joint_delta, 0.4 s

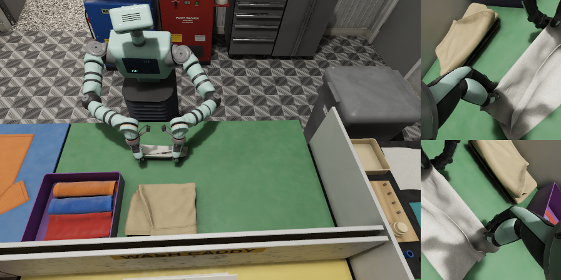R joints 89 17 -53 61 87 -102 79, 618 36 850, -31 -1 -95, 94 16 -31, 0, tips 13 35 103, 18 46 104, 4 47 104. L joints 69 48 -37 85 94 -108 70, 611 209 849, -32 -1 -95, -94 9 32, 2, tips 14 -34 103, 17 -47 104, 4 -49 104. Torso joints 161. Base. Camera 1296 312 1953, -58 5 -81, 2 100 5

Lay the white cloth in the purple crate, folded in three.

R501544488618496471580500t501505498i500496499m500499500 L490541512591493500545498t500494498i500504499m500502499 B500500500
